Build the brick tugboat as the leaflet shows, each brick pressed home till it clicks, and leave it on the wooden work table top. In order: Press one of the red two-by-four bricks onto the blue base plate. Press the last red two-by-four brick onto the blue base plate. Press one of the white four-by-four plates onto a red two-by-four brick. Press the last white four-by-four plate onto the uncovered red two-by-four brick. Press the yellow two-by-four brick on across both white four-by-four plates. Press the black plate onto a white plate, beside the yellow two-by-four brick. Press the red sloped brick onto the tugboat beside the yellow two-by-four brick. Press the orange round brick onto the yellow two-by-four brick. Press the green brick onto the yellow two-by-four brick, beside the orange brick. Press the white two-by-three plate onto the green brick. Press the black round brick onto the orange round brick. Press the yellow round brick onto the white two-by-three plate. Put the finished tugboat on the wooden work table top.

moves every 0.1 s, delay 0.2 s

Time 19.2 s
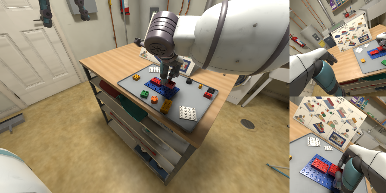C543 R528577356501600501570499572006t524541633i526578636m509556580e609518281 L433516366500600499453500412119t521514652i530370654m506370654e342531299

R499508500
R499505501t502508496m500500499
R500503501e500499500
R501502501e499497500
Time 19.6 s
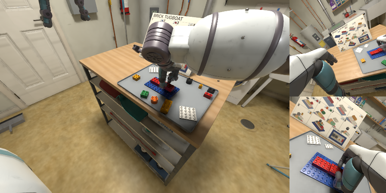C543 R528581357502600502572497570006t524541633i526578636m509556580e608520282 L433516366500600499453499412119t521514652i530370654m506370654e342531299

R501502501
R501502501
R501503500
R500504500
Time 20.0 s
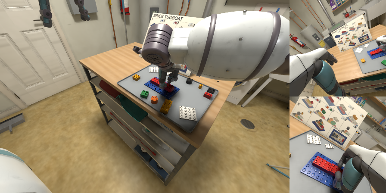C543 R528582357502600502571497570006t524541633i526578636m509556579e608519282 L433516366500600499453500412119t521514652i530370654m506370654e342531299

R500507500
R500510500500500500500
R500513500
R500515500
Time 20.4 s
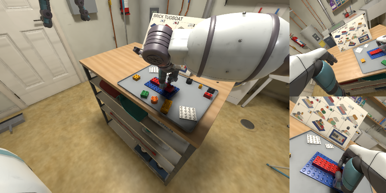C543 R528582357502600503571497570006t524540633i526578635m509556579e609520282 L433516366500600499453500412119t521514652i530370654m506370654e342531299

R501517500
R500518500
R500518500
hold
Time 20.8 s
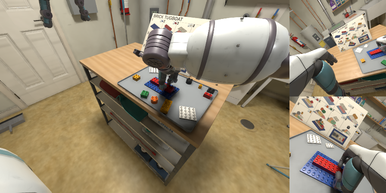C543 R528584358502600504572496570007t524540632i526578634m509556579e609522283 L433516366500600499453500412119t521514652i530370654m506370654e342531299

hold
R500508500t501504499i501495499
R500500500t500500501i500499500e499495500
R500498500t500499500i500501500
R499497500
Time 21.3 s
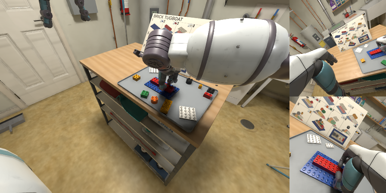C543 R528583357502600503572497570006t524540632i526578634m509556579e609521282 L433516366500600499453500412119t521514652i530370654m506370654e342531299

R499492503500499500500t500498499i500502500
R498487509500497500500t500494501i499505501m500499505
R495489522500491500500t500490503i499509501m500500507
R491494535499485500500t500488502i498511501m500500507
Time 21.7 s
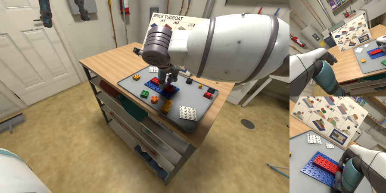C543 R528581358502600503571497571009t524538631i526580634m509556579e608519282 L433516366500600499453500412119t521514652i530370654m506370654e342531299

R489498543499482501500t500489503i498510503m500500507e490499507
R489499546500481501500m500500506
R489499547501481501500m500499505
R489500547501481501500m500500503
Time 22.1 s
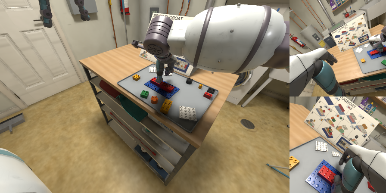C543 R524578373501600501554499584028t524525635i524592636m509555588e604519285 L433516366500600499453499412119t521514652i530370654m506370654e342531299

R489500547500480501500t500499500e486509510
R490501546501481501500m500500501e484508511
R491503541501483501500e485511510
R492507533501485501500e486511509
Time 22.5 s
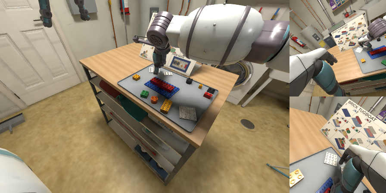C543 R519578393501600499527501596031t524523636i524594637m509555592e596522290 L433516366500600499453499412119t521514652i530370654m506370654e342531299

R495512521501489501500e493513505
R498514510501493501500e498511502
R500511503501496500500e501507500
Re502503499
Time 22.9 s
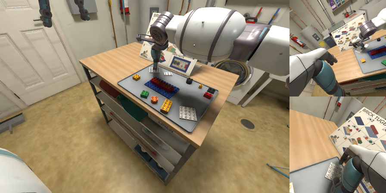C543 R516582405500600499508501600031t524523636i524594637m509554593e592527293 L433516366500600499453499412119t521514652i530370654m506370654e342531299

hold
hold
R500502500
R500504499
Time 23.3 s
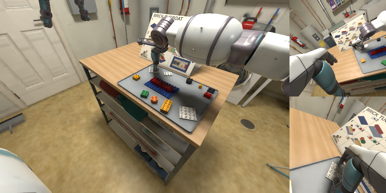C543 R516584405500600500506500600031t524523636i524594637m509554593e592528293 L433516366500600499453500412119t521514652i530370654m506370654e342531299

R500506499
R500506500
R500506500
R500504500
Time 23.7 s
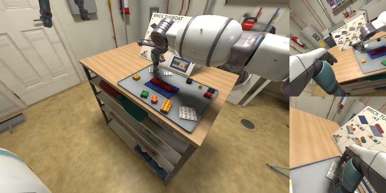C543 R516586405500600500506500600031t524523636i524594637m509554593e593529293 L433516366500600499453500412119t521514652i530370654m506370654e342531299

hold
R500501500
hold
hold
Rt500503498i501497498
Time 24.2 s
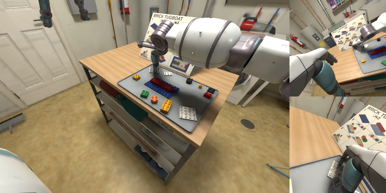C543 R516587405500600500506500600031t524523636i524594637m509554593e593530293 L433516366500600499453500412119t521514652i530370654m506370654e342531299

Rt500505498i501495498
R500501500
Rt500500501i500499500
Rt500503500i500497499m500500498
Rt500506499i501494498m500499496
R500496500500501500500
R500489500t501507498m500500496
R500482495500505500500m500500496e500486499
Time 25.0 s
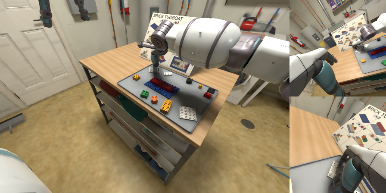C543 R516586405500600500506500600028t524524635i524592636m509554589e592530293 L433516366500600499453499412119t521514652i530370654m506370654e342531299

R500476488500511500500i501494498m500500496e500479498
R500477479500516500500m500500496
R500484470500518500500
R500493465500518500500m500500496
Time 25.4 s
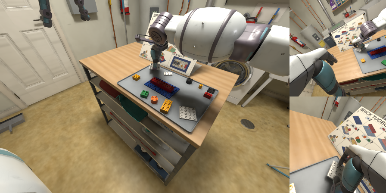C543 R516578400500600500521500598028t524524635i524592636m509554584e593523292 L433516366500600499453500412119t521514652i530370654m506370654e342531299

R501497464499518500500e506489495
R501500463499518499500m500501497e504490496
R500500462499518499500e503493497
R500501464499517500500e500494499
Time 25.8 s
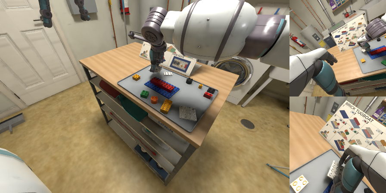C543 R516575385499600501546499589028t524524635i524592636m509554580e596518289 L433516366500600499453499412119t521514652i530370654m506370654e342531299

R500502467498516500500m500501499e498494500
R501503473498513499500
R500505480499509499500
R500506488499506500500
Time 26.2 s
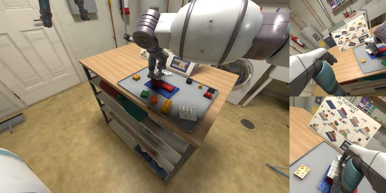C543 R516576371500600501565500576029t524524635i524592636m509556579e597517289 L433516366500600499453500412119t521514652i530370654m506370654e342531299

hold
R500501499
hold
hold
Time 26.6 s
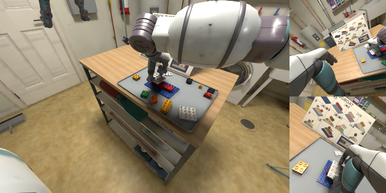C543 R516578368500600500569500572029t524524635i524592636m509556579e597518289 L433516366500600499453499412119t521514652i530370654m506370654e342531299

R499501501499500498500
R498503502
R498503502499500499500
R499503501
R501503500
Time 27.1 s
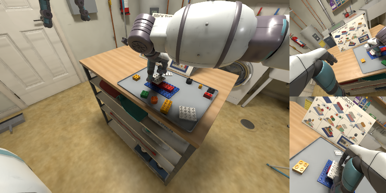C543 R516579368501600499569500572029t524524635i524592636m509556579e595518290 L433516366500600499453500412119t521514652i530370654m506370654e342531299

R502503500
R502502500
R501502500
R500503500
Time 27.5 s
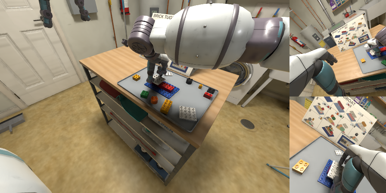C543 R516580368502600499569500572029t524524635i524592636m509556579e596518290 L433516366500600499453499412119t521514652i530370654m506370654e342531299

R500504500
R500506500
R500510500
R500512500
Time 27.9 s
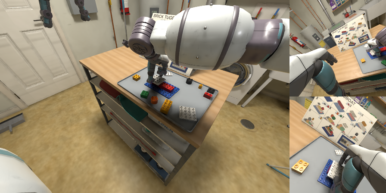C543 R517580368502600499569500572029t524524634i524592635m509556579e596519290 L433516366500600499453500412119t521514652i530370654m506370654e342531299

R500515500
R501518500
R500518501
R501518501
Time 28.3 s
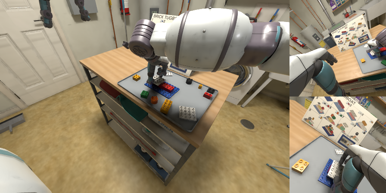C543 R517582369501600500569499572029t524525633i524593634m509556579e596520291 L433516366500600499453500412119t521514652i530370654m506370654e342531299

hold
hold
R500508501t500503500i500496500e500499500
R500500501t500500501i500499500e499495500
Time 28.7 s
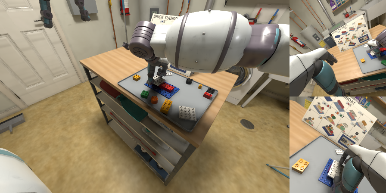C543 R517582369501600500569499572029t524525633i524594634m509556579e596521291 L433516366500600499453500412119t521514652i530370654m506370654e342531300

R500499500t500499500i500500501e499496500
R500497500t500499500i500501502
R500491499500499500500t499498501i499502503
R502485497500498500500t499497504i499502504m500499504
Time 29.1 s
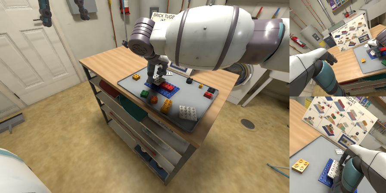C543 R516580368501600499569500572030t524524633i524594635m509556579e596518290 L433516366500600499453499412119t521514652i530370654m506370654e342530298

R508485486500495500500m500500507
R515490473500492500500t500500501i500499500m500500507
R522495462500489500500m500500508e540496472
R526498456500488501500m500499506e544497466
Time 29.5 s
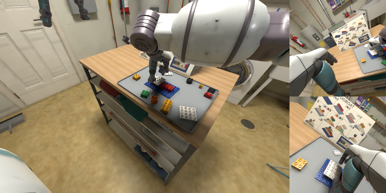C543 R520575362502600499564499577033t523521637i524596638m509555585e603516285 L433516366501600499453500412119t521514652i530370654m506370654e342531298

R527500454500487501500i500499500m500499505e546498461
R526501453499487501500m500500503e544501459
R526501453499487501500e544503455
R526500454499487501500e541505453
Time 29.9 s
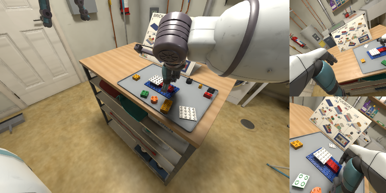C543 R529575345501600501550499587031t524523636i524594637m509554592e617515274 L433516366501600499453500412119t521514652i530370654m506370654e342531299

R526501455499488500500e538505452
R523502459499489500500e533506454
R516511471499490501500e524512464
R509520484498491501500e517515476
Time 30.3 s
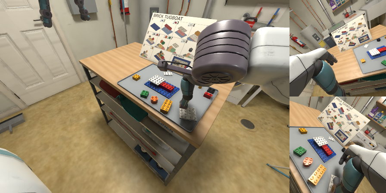C543 R540575326501600501533499594031t523523636i524594638m509555593e635516254 L433516366501600499453500412119t521514652i530370654m506370654e342531299

R504522493498494500500
R501518498499497500500
R500510500
hold
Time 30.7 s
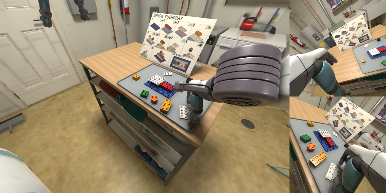C543 R544583319500600500522500598031t523523636i524594638m509555593e643523243 L433516366500600499453500412119t521514652i530370654m506370654e342530298

hold
hold
R500502502500499500500
R500504502
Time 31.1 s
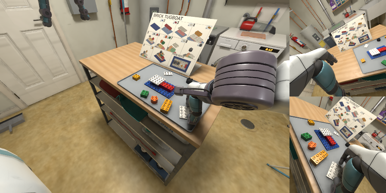C543 R544584319500600500522500598031t523523636i524594638m509555593e643523243 L433516366500600499453500412119t521514652i530370654m506370654e342530299

R500505501
R500505500
R500505500
R500505500
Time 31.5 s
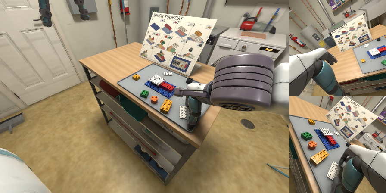C543 R544585320500600500521500598031t523523636i524594638m509555593e643524243 L433516366500600499453499412119t521514652i530370654m506370654e342530298

hold
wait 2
Rt501503497
Rt501505497
hold
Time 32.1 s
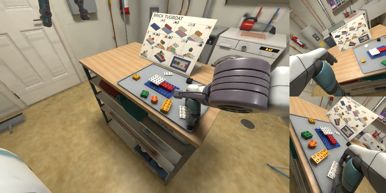C543 R544587320500600500521500598031t523523636i524594637m509555593e643526243 L433516366500600499453500412119t521514652i530370654m506370654e342531299

Rt500501501i500496499
Rt500503501i501492499m500500496
Rt500505500i501490498
R500498500t500504500i501494499m500500496
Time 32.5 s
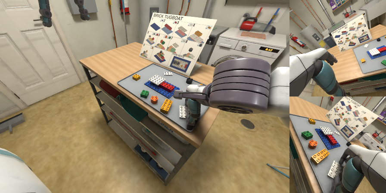C543 R544587320500600500521500598030t524524635i524595637m509555593e643526243 L433516366500600499453500412119t521514652i530370654m506370654e342531299

R500492499500501500500m500500496
R499483503500504500500t500504499m500500496e497487504
R497475508500508500500t500505499i500496499m500500496e491481512
R492474519500511500500i501495499m500500496e483481524
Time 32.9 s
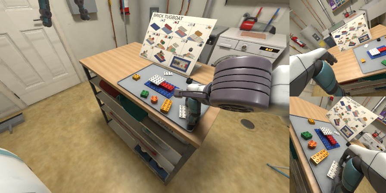C543 R544584320500600500522500597028t524524635i524592637m509555587e642523244 L433516366500600499453499412119t521514652i530370654m506370654e342530299

R486481532500514500500t501506498i501494498m500500496e474483537
R483488541500516500500m500500496e466487545
R482495545500517499500m500501497e462491547
R482499544500516499500e462496544
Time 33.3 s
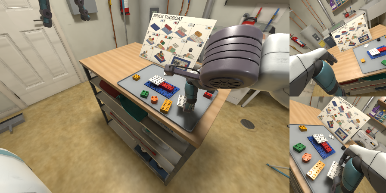C543 R541576328499600500537500593028t524525635i524592637m509555582e636518253 L433516366500600499453499412119t521514652i530370654m506370654e342531299

R483500541501515500500e464499538
R485501536501513500500e467500532
R487501531501511499500
R490504523501508499500
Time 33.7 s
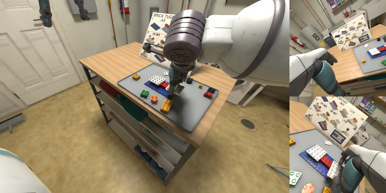C543 R533574346500600499558501581029t524525635i524592637m509556579e620515271 L433516366500600499453499412119t521514652i530370654m506370654e342530298

R494505517501506500500
R497506510
hold
hold
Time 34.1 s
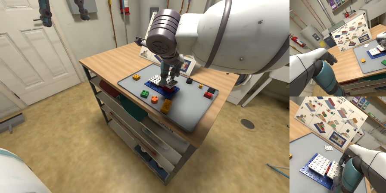C543 R528576357500600499569501572029t524525635i524592637m509556579e609517280 L433516366500600499453499412119t521514652i530370654m506370654e342530298

hold
R500503498501498499500
R500506497501497498500
R500506498
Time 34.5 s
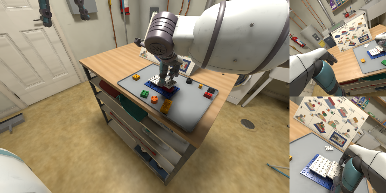C543 R528576358500600500569500573029t524525635i524592637m509556579e610517280 L433516366500600499453500412119t521514652i530370654m506370654e342531299

R499504500500499499500
R499503501
R500502501
R501502501
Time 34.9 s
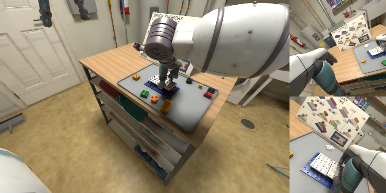C543 R528579357502600501566498575029t524525635i524592637m509556579e609518281 L433516366500600499453499412119t521514652i530370654m506370654e342531299

R502502501
R501503501
R501504501
R501507500
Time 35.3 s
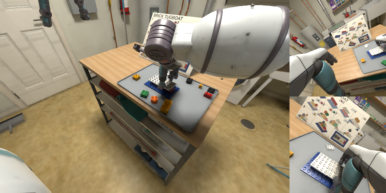C543 R528579358502600501566498575029t524524635i524592637m509556579e610518281 L433516366500600499453500412119t521514652i530370654m506370654e342531299

R501510500e500501500
R500512500
R500515500499500500500
R501518501
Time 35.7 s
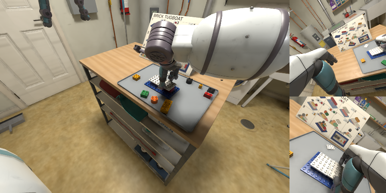C543 R528580358502600502566497575029t524524634i524592636m509556579e610518281 L433516366500600499453500412119t521514652i530370654m506370654e342531299

R501518501
R501518501
R501518501
hold
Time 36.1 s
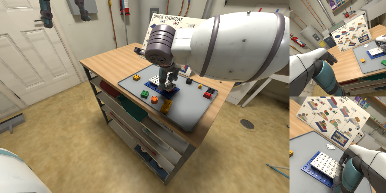C543 R528582358502600502567497574029t524525633i524593635m509556579e610520282 L433516366501600500453500412119t521514652i530370654m506370654e342531300

hold
R501508501t500504500i500495500m500500499
R500500501t500501500i500498500m500500499
R500499500t500499500i500500501m500500501
R500498500t499499501i499501501m500500501
